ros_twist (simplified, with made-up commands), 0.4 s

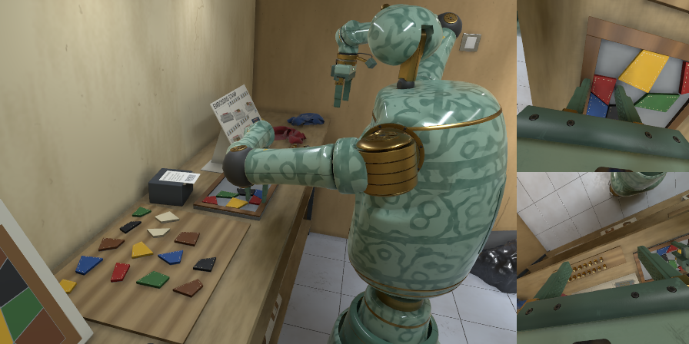R 307 -363 311, 0 0 -100, 0 100 0, 110. L 473 -60 31, 0 0 -100, 99 17 0, 42. Base. Camera 31 909 585, 38 -83 -40, -90 -43 4

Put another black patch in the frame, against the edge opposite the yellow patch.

right_twist: {linear: {x: 0.000, y: 0.000, z: 0.000}, angular: {x: 0.00, y: 0.00, z: 0.00}}
right_gripper: {position: 0.110}
left_twist: {linear: {x: -0.004, y: 0.028, z: 0.050}, angular: {x: 0.00, y: 0.00, z: 0.00}}
left_gripper: {position: 0.042}
cmd_vel: {linear: {x: 0.000, y: 0.000}, angular: {z: 0.000}}
